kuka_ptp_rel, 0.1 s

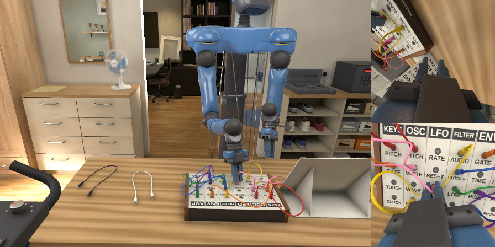R joints -11 23 89 2 -89 -4, 634 -102 887, 36 10 -93, 26 -97 0, 10. L joints -24 2 123 -9 -96 -111, 491 74 927, 50 -5 -86, -64 66 -41, 26. Torso joints 667. Base. Camera 1520 -324 1469, -94 0 -35, -1 100 1

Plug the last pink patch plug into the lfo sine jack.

R: PTP_REL {A1 -0.07, A2 0.21, A3 0.71, A4 0.01, A5 -0.94, A6 0.08}
R: GRIP(21.2)
L: PTP_REL {A1 -0.07, A2 -0.22, A3 0.38, A4 -0.06, A5 -0.07, A6 0.04}
